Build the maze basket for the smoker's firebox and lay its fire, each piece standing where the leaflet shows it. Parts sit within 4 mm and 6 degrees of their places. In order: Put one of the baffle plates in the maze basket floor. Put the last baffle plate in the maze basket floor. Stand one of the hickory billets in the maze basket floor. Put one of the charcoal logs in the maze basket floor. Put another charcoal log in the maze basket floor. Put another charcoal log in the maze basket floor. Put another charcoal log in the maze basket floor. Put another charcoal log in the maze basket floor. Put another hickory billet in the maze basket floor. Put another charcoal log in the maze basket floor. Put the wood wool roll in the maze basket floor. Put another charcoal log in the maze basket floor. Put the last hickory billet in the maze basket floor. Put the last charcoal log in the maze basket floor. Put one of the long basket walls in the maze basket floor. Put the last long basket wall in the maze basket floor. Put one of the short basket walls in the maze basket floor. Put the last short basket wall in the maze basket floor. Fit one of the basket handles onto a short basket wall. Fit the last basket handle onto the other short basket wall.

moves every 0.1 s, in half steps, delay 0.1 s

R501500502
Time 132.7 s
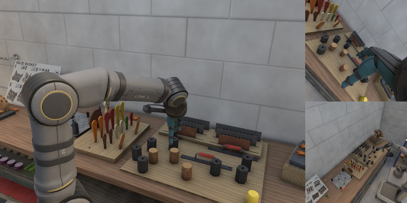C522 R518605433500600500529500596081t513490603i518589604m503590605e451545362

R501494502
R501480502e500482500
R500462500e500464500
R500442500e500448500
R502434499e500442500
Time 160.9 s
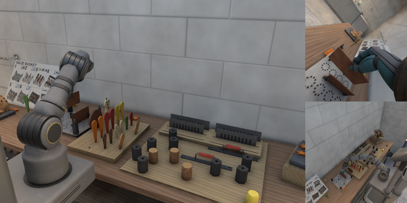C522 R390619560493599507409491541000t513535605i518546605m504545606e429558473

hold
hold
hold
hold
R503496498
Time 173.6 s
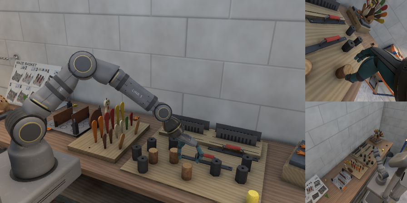C522 R534642451499600500597500477053t512507604i518572605m503572605e442553455

R497538499t500506500i500495500m500495500
R499530498i500495500
R500520500t500505500i500495500m500495500
Rt500504500i500495500m500495500
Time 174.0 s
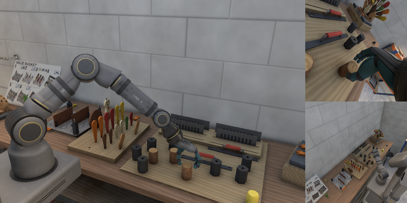C522 R534648451500600499597500476043t513512604i518567605m503568605e444556457

Rt500504500i500495500m500495500
R500500500t500504500i500495500m500495500
Rt500499500i500495500m500495500
Rt500501500i500499500m501500500
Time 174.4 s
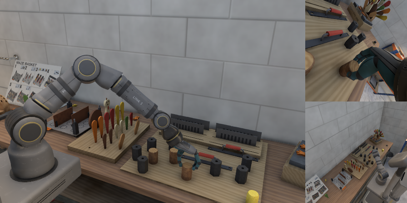C522 R534649451500600499597500476036t513514604i518562605m503563605e444556457

R500496500t501506500i500498500m501500500
R500476500t501513498i500496499m500499499
R500450500t501514498i500494499m500497499
R500416500500498500500i500493499
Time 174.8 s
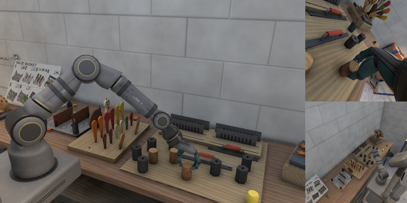C522 R534648451500600499597500476035t513515605i518562605m504563605e443555457

R500388500500496500500t501512498i500490498m500494499
R499364503500490500500
R499350503500484500500
R498340501500478500500
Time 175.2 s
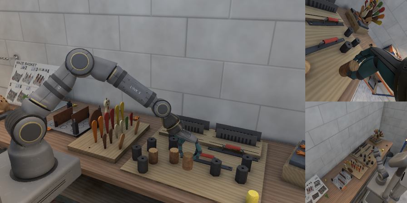C522 R534634451500600500597500478034t513516605i518562605m503562605e439549454

R494340502500476500500
R476350515500474500500
R454364532500474500500
R421400555500474500500
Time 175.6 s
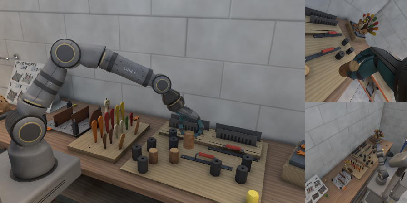C522 R532608452501600500600499491034t513515605i518561605m503562605e429538445

R396434571498474501500
R377466583498476501500
R369486588499476503500
R366496591501476502500
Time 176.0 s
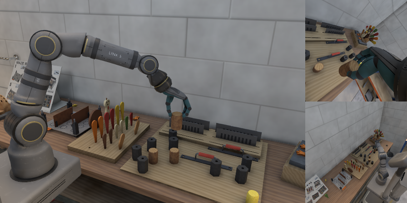C522 R520598460501600499600499503034t513515605i518561605m503562605e419533441

R366502591501474502500
R367502592501474502500
R365502593498474501500
R365502593498474501500
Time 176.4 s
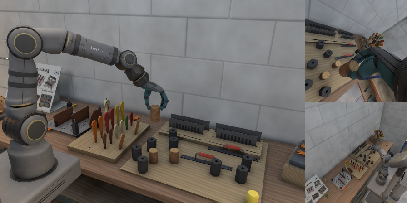C522 R497597475501600500599499517034t513515605i518561605m503562605e406529429

R365502593498474501500
R366502591499474503500
R367500592501474502500
R367500589501474502500
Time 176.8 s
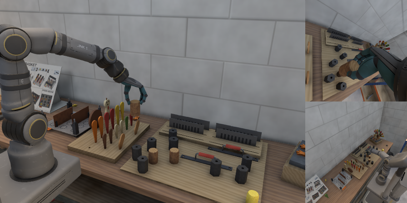C522 R480597488501600499596499529034t513515605i518561605m503562605e402529424

R368500591500474500500
R367502589498474501500
R367502592498476501500t500513498i499494499
R366500591499476503500
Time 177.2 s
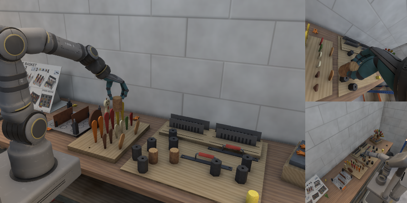C522 R459597501501600499591499541033t513515605i518560605m503562605e400529422

R367500592501474502500
R367500589501474502500
R367500589500474500500
R367502589500474500500
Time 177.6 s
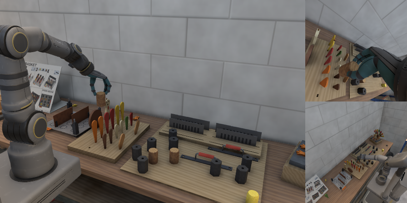C522 R437597517501600499584499554033t513516605i518560605m503562605e400529428

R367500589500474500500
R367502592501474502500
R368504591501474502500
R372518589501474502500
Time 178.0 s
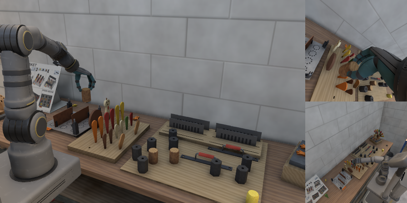C522 R419598529502600499577499563033t513516605i518560605m503562605e400529435

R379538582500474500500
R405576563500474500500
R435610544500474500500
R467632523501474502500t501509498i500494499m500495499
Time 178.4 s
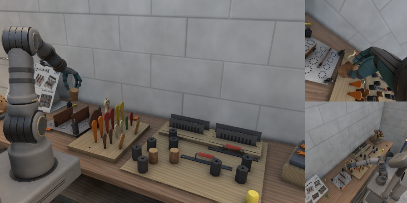C522 R399604543502600499567499574019t513525603i517555604m503558604e398533450

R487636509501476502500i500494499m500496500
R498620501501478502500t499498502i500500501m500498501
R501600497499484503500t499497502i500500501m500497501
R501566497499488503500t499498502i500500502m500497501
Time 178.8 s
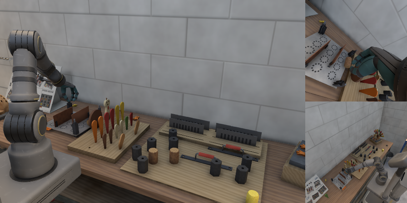C522 R396624545502600499557500582012t513529603i517552604m503555605e397536457

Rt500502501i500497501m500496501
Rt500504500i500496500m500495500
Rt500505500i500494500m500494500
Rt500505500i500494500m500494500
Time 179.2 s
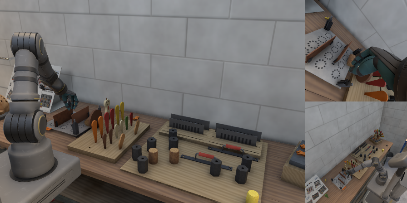C522 R396630545501600499554500584007t513530605i517549605m503550606e397537459

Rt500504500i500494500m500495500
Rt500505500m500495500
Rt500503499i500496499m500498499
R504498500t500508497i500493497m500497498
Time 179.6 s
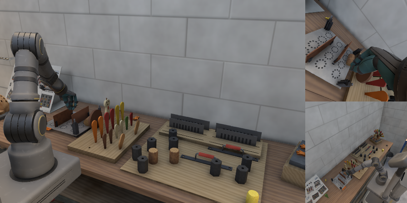C522 R396630545501600499554500584000t513534605i518544606m503543606e397537459

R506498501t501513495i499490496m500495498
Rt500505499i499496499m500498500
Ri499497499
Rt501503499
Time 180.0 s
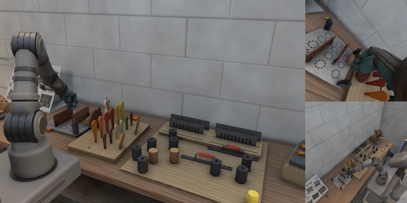C522 R396630545501600499554500584000t512536604i518543606m503541605e397537459

hold
Rt501503499i500497499
Rt501504499
R506500501504508500500t501501499i501500500m500502500
R509500504510522501500t500488501i501513502m500511501
R515500505515536502500t501479501i501527501m499526501
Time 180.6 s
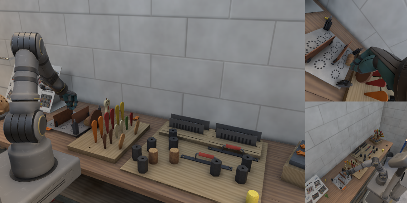C522 R397630545501600500557499582000t512534604i518545606m503544605e397537459

R517500508521546503500t500472500i500528499m500526500
R517500508524550504500i499518498
R517500508524552504500i499509498m501511499
R517498508524550504500
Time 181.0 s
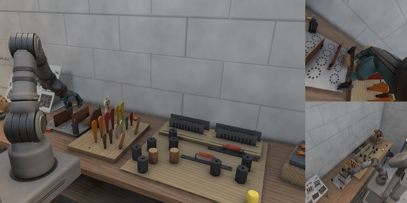C522 R398630546501600510573493568049t513509605i518571606m503569605e395538460

R517498508524550504500
R518500510524550504500
R518500510524550504500
R518502510522552505500
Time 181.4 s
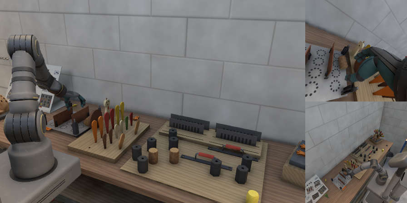C522 R401630548503597523590487543055t512506604i518573605m504573605e391540463

R519500511522552505500
R519502511522552505500
R520504513524550504500
R523508514524550504500
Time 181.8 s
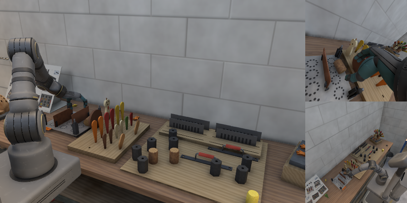C522 R404630550508594533598486515055t512506604i518573605m504573605e389543467

R524512515524550504500
R525518517524550504500
R525524517524550504500
R523540514519546504500
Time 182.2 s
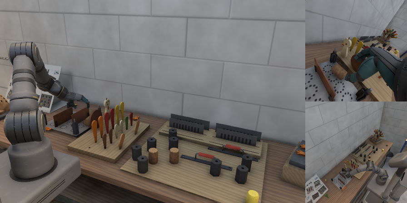C522 R408632553516590541598488487055t512506604i518573605m504573605e387549472

R516562511515534502500
R512576507508522502500
R507578503506512501500
R506562501
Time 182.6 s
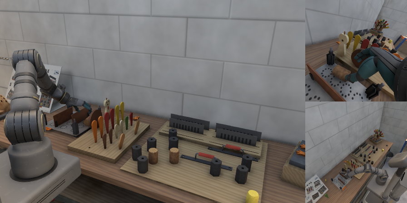C522 R410641555522587544596490472055t512506604i518573605m504573605e385555477

R504538500
hold
hold
hold
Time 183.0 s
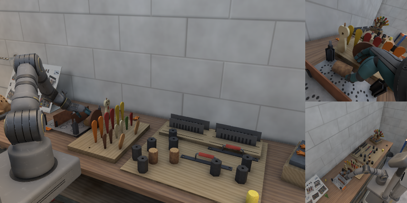C522 R410647555522587544595491471055t512506604i518573605m504573605e384559480

hold
R503512505500498500500
R506524510
R511538517
R511544521498498501500
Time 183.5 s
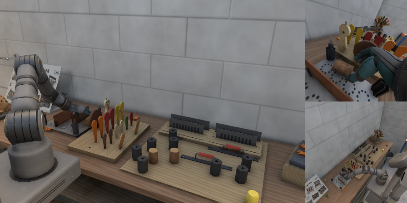C522 R411650556522587544595491471055t512506604i518573605m504573605e384562482

R511542521
R511536517
R506524510
hold
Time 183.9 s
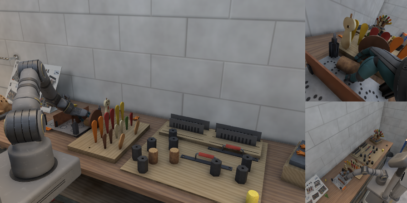C522 R412656559521587544596491472055t512506604i518573605m504573605e384567485

hold
Rt500504500i500497500m500497500
Rt500506500i500494500m500495500
Rm500495500
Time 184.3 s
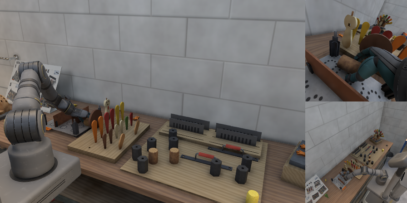C522 R412657559521587544596491472052t512507604i518572605m504572605e384568485

Rt500505500i500495500m500495500
Rt500504500i500495500m500495500
Rt500504500i500495500m500495500
Rt500504500i500495500m500495500
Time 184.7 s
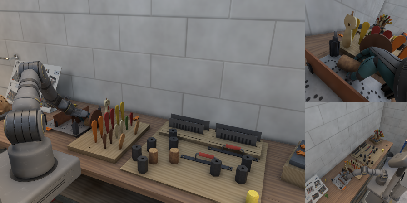C522 R412657559521587544596491472040t513513604i518565605m504566605e384568485

Rt500499500i500498500m500495500
Rt500501500i500499500m499500500
Rt501508499i500496499m500499499
Rt501515498i500492499m500498499
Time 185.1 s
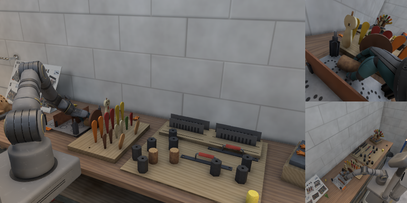C522 R412657559521587544596491472038t513513604i518563605m503563605e384568485

Rt501518497i499490498m500495499
R503496501t501516497m500495499
R503480501t501517497i499488498m500493499
R503456501
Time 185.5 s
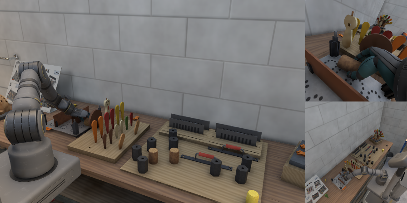C522 R412656559521587544596491472035t513515604i517563605m503563605e384567485

R502424499
R501398497496498498500
R493392493484490494500
R486400485472482489500
